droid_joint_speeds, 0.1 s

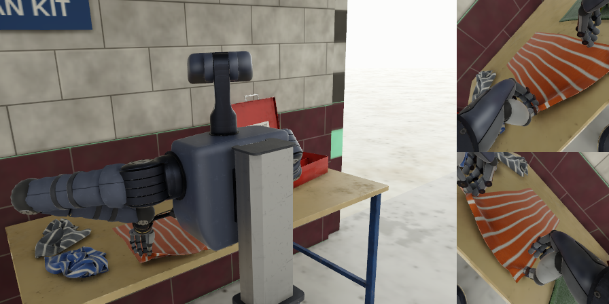R joints 50 45 -93 136 8 -83 82, 367 -98 42, 5 0 -100, 97 23 4, 28, tips 15 25 124, 21 69 126, 4 68 125, -13 69 122, -28 71 109. L joints 81 44 -123 136 17 -70 99, 378 114 45, 0 0 -100, -96 27 0, 0, tips 15 -46 121, 21 -58 125, 5 -55 123, -12 -53 121, -28 -56 109. Torso joints 729. Base. Camera -733 539 697, 79 -56 -25, -58 -81 -4

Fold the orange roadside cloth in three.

[-0.08, -0.02, -0.05, 0.01, -0.19, -0.01, 0.06, 0.60, 0.000, 0.000, 0.000, 0.000, 0.000, 0.000, 0.000, 0.000, 0.000, -0.001, 0.029, 0.001, 0.000, 0.000, 0.000, 0.00, 0.00, 0.00, 0.00, 0.00, 0.00, 0.00, 1.00, 0.000, 0.000, 0.000, 0.000, 0.000, 0.000, 0.000, 0.000, 0.000, 0.000, 0.000, 0.000, 0.000, 0.000, 0.000, 0.000, 0.000, 0.000, 0.00]
